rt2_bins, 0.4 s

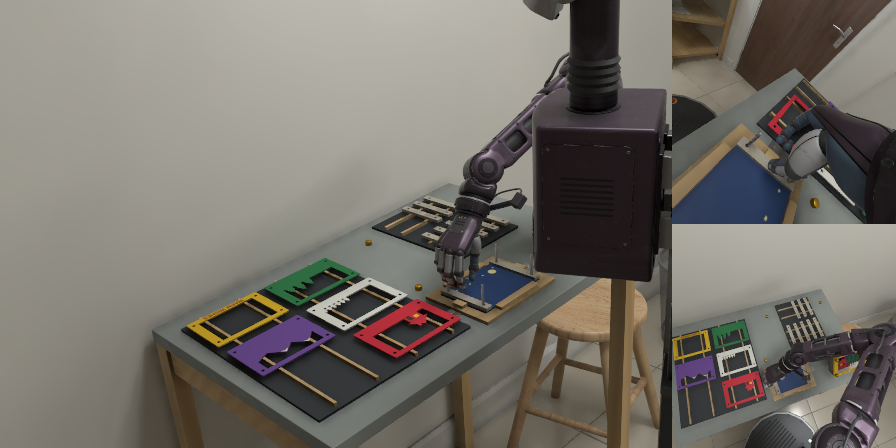R 294 -214 59, -5 5 -100, 34 94 3, 22, tips 12 22 105, 18 57 106, 4 55 105, -11 55 102, -23 55 92. Base. Camera -93 1116 834, 39 -82 -42, -92 -38 -11

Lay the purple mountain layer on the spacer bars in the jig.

0 150 131 143 130 129 172 186 128 129 128 128 128 127 128 129 128 129 128 128 128 128 128 128 128 128
